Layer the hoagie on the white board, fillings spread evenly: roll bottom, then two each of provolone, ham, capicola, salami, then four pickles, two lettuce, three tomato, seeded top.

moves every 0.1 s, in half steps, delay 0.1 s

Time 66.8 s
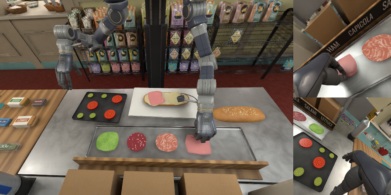C548 R399616388500600500489500401096t515488623i521606624m504606625r487607622l472604602e400610477 L554650322500600498502502600000t514461626i517448626m506456574r490460566l479461559e584618420

Lm500500497r500500497l501499497
Li501511496m500500497r500500497
Lm500500497r500500497l500500498
Lm500500497r500500497l500500498
Lm500500497l500500498
Lm500500497r500499497l500499498
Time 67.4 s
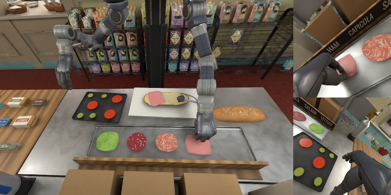C548 R399616388500600500489500401096t515488623i521606624m504606625r487607622l472604602e400610477 L554650322500600498501502600000t514460625i517448626m506456568r490460560l479460555e584618420

Lm500500497l500499498
L501502503m500500497r500499498l500499498
L502498501m500499498r500499498
L502490501l500499499
L501474503m500499499r499499499
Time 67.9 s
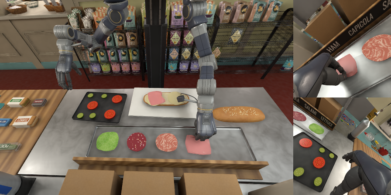C548 R399616388500600500489500401096t515488623i521606624m504606625r487607622l472604602e400610477 L554650322500600498501502600000t514459625i517448626m506456563r490459557l478459552e584618420

L501458503500504500500r499499499
L500440504500516500500r500499499
L497430510500526500500e522476482
L491430520500532500500r500499500e524478486
L484436532500532500500t503491497i501509497e518484492
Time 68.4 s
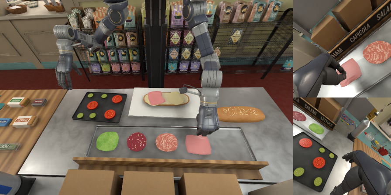C548 R399616388500600500489500401096t515488623i521606624m504606625r487607622l472604602e400610477 L553638323500600498512502599000t513458624i517449626m506455563r490457556l478458551e586615417

L476448546500532500500m500500501
L472460553500532500500r500500501
L471474555502532501500t502495499i500504499m500500502r500501501l501501501
L475486548502528501500t502497499i500502499m500501504r500502504l501502503
L487494527500516500500m500501505r500502505l501502504
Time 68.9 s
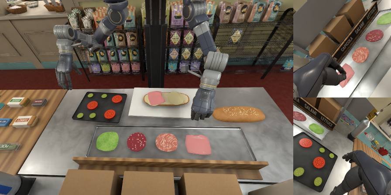C548 R399616388500600500489500401096t515488623i521606624m504606625r487607622l472604602e400610477 L546625335499600498542502591000t513458625i517449626m506455564r490457557l478458551e590614418

Lt502497499i500501500m500501505r500501505l500501504
Lt502498499i500498500m500500505r500501504l500501504
Lm500500504r500500504l500500503
Lt501496498i500501499m500500503
Lt501497499i500499500
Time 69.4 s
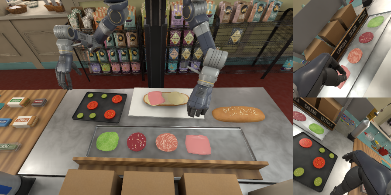C548 R399616388500600500489500401096t515488623i521606624m504606625r487607622l472604602e400610477 L545624338499600498548502588000t513461625i517450625m506456572r490460564l478461558e590614419

Lm500500501r500500501l501500501
Li500499500m500500501
hold
Li500498500
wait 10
Lt501497499
hold
hold
Lt501496499
hold
hold
hold
Lt501497499
hold
hold
Lt501496499
Lm500500499r500500499
hold
hold
hold
hold
Lt501497499
hold
hold
Lt501496499i500498500
Ll500500499
hold
hold
hold
hold
Lt501497499
hold
Li500498500
Lt501496499
hold
Lm500500499r500500499
Li500498500
hold
Lt501497499
hold
hold
hold
Lt501496499i500498500
hold
Li500498500
hold
hold
hold
hold
Lt501497499
hold
hold
Li500498500
Li500498500
Li500498500m500500499l500500499
Li500498500r500500499
Li500498500
L503498499500498500500i501498500
L507498488502492501500t501499499i501496501m500500501r500500501l500500501
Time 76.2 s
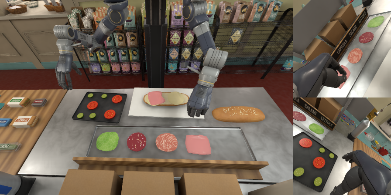C548 R399616388500600500489500401096t515488623i521606624m504606625r487607622l472604602e400610477 L545624338499600498548502588000t513461624i518451625m506456571r490460563l479461557e590614419

L516500472502484501500t501503499i500492501m500500502r500500502l500500502
L524500454500476500500t501505500i499488502m500500503
L532506440500472500500i499489502r500500502
L534528437502470501500t500502500i499493500l501500501
L529554445500470500500t500499500i498496499
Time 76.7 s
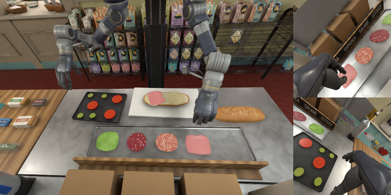C548 R399616388500600500489500401096t515488623i521606624m504606625r487607622l472604602e400610477 L550626326499600499530501595001t514466624i518444627m506456574r490460565l478461559e588610413

L519566467500470500500i498500498
L509562489500470500500e488514509
L503546499500474500500t501499500
L502530501498482499500i500501500
L500514500498490499500t500499500
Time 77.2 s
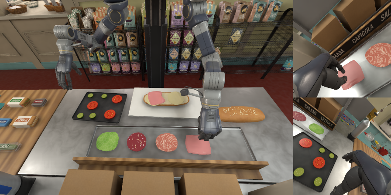C548 R399616388500600500489500401096t515488623i521606624m504606625r487607622l472604602e400610477 L554641320499600500504500600000t515464624i516442625m506456574r490460566l479461559e585613415

L501504503
Li500501500
Lt501499501
Lt499513500
Lt498520501
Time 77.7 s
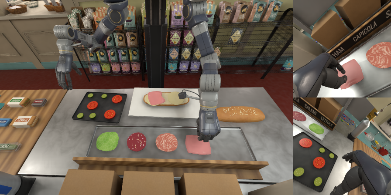C548 R399616388500600500489500401096t515488623i521606624m504606625r487607622l472604602e400610477 L554642320500600500501500600000t515464624i516444626m506456574r490460566l479461559e585614415

Lt498519500
Lt498517500
hold
hold
hold
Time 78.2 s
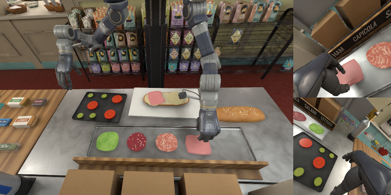C548 R399616388500600500489500401096t515488623i521606624m504606625r487607622l472604602e400610477 L554642320500600500501500600024t512489625i516444626m506456574r490460566l479461559e585614415

hold
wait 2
L502502501
L502514501
L501526503
L499534502
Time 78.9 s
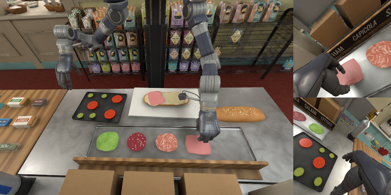C548 R399616388500600500489500401096t515488623i521606624m504606625r487607622l472604602e400610477 L554645320499600500501500600025t512490624i516444626m506456574r490460566l479461559e584614416

L499534502
L501526503
L502516501
L502506501
hold
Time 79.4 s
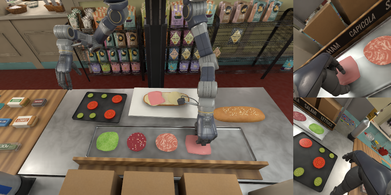C548 R399616388500600500489500401096t515488623i521606624m504606625r487607622l472604602e400610477 L554651319499600499501501600024t512490624i517445625m506456574r490460566l479461559e583616417

L502504504501500498500
hold
hold
L501506503504500500500
hold
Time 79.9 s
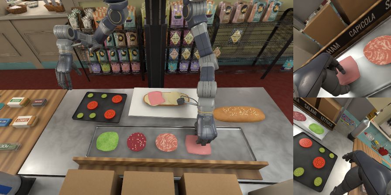C548 R399616388500600500489500401096t515488623i521606624m504606625r487607622l472604602e400610477 L554651319500600499502501600025t512490624i517445625m506456574r490460566l479461559e583616417

hold
L502506504t501490500
Lt502482500
Lt502484500
hold
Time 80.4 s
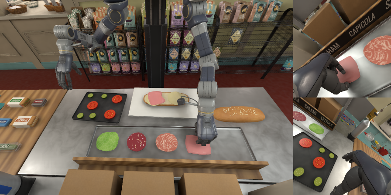C548 R399616388500600500489500401096t515488623i521606624m504606625r487607622l472604602e400610477 L554651319500600500502500600010t513476625i517445625m506456574r490460566l479461559e583615417

hold
hold
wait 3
Lt501494500i500503501
hold
Lt501494500i500505500
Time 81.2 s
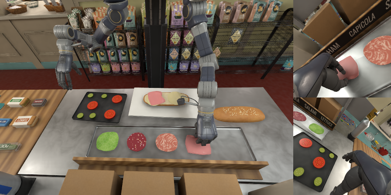C548 R399616388500600500489500401096t515488623i521606624m504606625r487607622l472604602e400610477 L554650319500600500502500600005t514471625i516446626m506456574r490460566l479461559e583615417

Lt501493499i501506498
Lt501493499
Lt500493500i500501500
Lt500494500
Lt500493500
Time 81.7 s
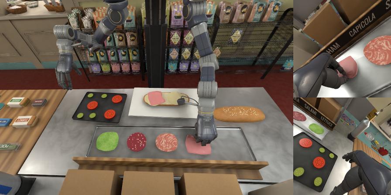C548 R399616388500600500489500401096t515488623i521606624m504606625r487607622l472604602e400610477 L554650320500600500502500600000t515464625i516448626m506456574r490460566l479461559e583615417

Lt501494498i501505498
Lt501489496i502511496m500500498r500500498l500500498
Lt502487495i503514495m500500497r500500497
Li502514495m500500497l500500497
Lm500500497r500500497
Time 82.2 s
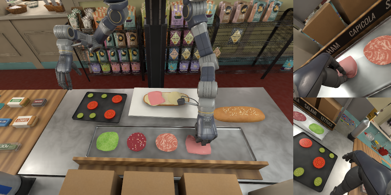C548 R399616388500600500489500401096t515488623i521606624m504606625r487607622l472604602e400610477 L554650319500600501501499600000t515464625i518448626m506456572r490460564l479461558e583615417

Lm500500497r500500497l501499498
Lm500500497l501499498
Lm500500497r500500497l500499498
Lm500500497l500500498
Lm500500497r500500497l500500498
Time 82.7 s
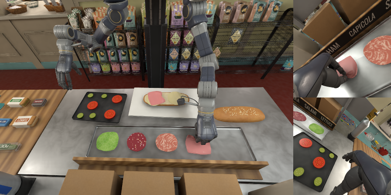C548 R399616388500600500489500401096t515488623i521606624m504606625r487607622l472604602e400610477 L554651319500600501502499600000t515464625i517449626m506456567r491460559l479460554e583615417

Lm500500497l500500498
Lr499499498l500499498
L502504504m500499498
L502500504
L501488503r500499499l500499499
L502472501
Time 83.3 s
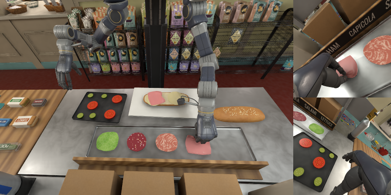C548 R399616388500600500489500401096t515488623i521606624m504606625r487607622l472604602e400610477 L554650320500600501501499600000t515464625i517449626m506455563r490459557l478459552e583615417

L501452503500506500500r500498499
L499436506500520500500
L495428513502530501500
L490430525502532501500e523478488
L483440537500532500500
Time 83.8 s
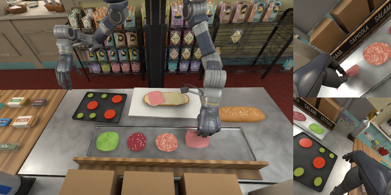C548 R399616388500600500489500401096t515488623i521606624m504606625r487607622l472604602e400610477 L553635321500600502517498598000t515463625i517449625m506455563r490457556l478458551e585612414

L474452549500532500500
L471464555500532500500
L472476556500532500500
L480488542502524501500
L491496520502512501500
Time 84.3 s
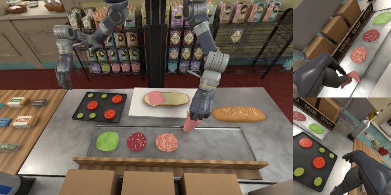C548 R399616388500600500489500401096t515488623i521606624m504606625r487607622l472604602e400610477 L545625335501600501547499588000t515463625i517449625m506455563r490457556l478458551e590612416

hold
hold
hold
hold
L492496518500508500500
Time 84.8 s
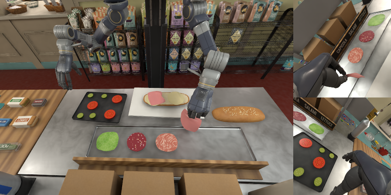C548 R399616388500600500489500401096t515488623i521606624m504606625r487607622l472604602e400610477 L545625336501600501548498588000t515463625i517449625m506455563r490457556l478458551e590612416

L481496537499518502500t501487496
L471496550499528502500i502511496
L467494557500534500500
L462496561500534500500
L459498564502534501500t501488496
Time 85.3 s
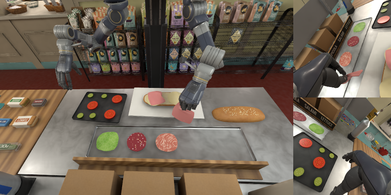C548 R399616388500600500489500401096t515488623i521606624m504606625r487607622l472604602e400610477 L537624349501600501569499572000t515463625i517449625m506455563r490457556l478458551e589615420

L458498566502536501500e500508512
L459498567499536502500e501508510
L463502569499536502500
L465504568502536501500
L474504561502536501500
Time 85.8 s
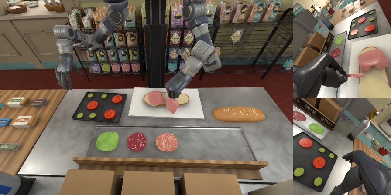C548 R399616388500600500489500401096t515488623i521606624m504606625r487607622l472604602e400610477 L525624367500600500589499545000t515464625i517450625m506455563r490457556l478458551e589619423

L482508554499534502500
L498510543499528502500
L511512534502522501500
L526516522502512501500
L540520514500504500500
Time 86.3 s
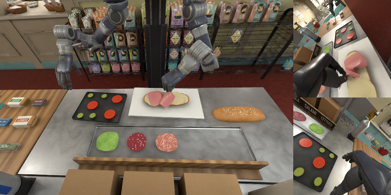C548 R399616388500600500489500401096t515488623i521606624m504606625r487607622l472604602e400610477 L525627377500600500597500523000t515464625i517450625m506455563r490457556l478458551e588621427

L544520512
L542520511
L541524510
L536528509
L532530509
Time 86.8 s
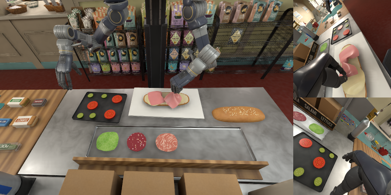C548 R399616388500600500489500401096t515488623i521606624m504606625r487607622l472604602e400610477 L536633379499600500597501523000t515464625i517450625m506455563r490457556l478458551e590626437

L528530507
L522526506
L516520505
L505512503
L497506501
